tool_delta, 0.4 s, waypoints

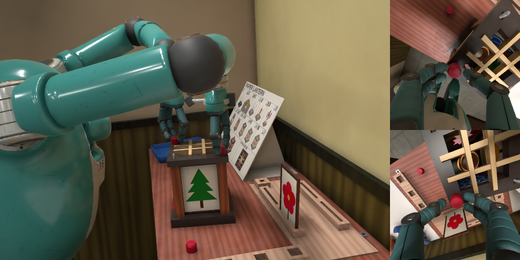R 37 295 877, 0 100 0, 25 0 97, 31, tips 0 -25 146, 12 24 147, -12 24 146. L -82 296 998, 0 100 0, 60 0 -80, 31, tips 0 24 145, 12 -24 146, -12 -24 146. Base. Camera 506, -2 27 96, 100 9 0

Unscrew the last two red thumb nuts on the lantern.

R502501500500500612501t500500500i500500500m500500500 L498500500500500613501t500500500i500500500m500501500 B500500500
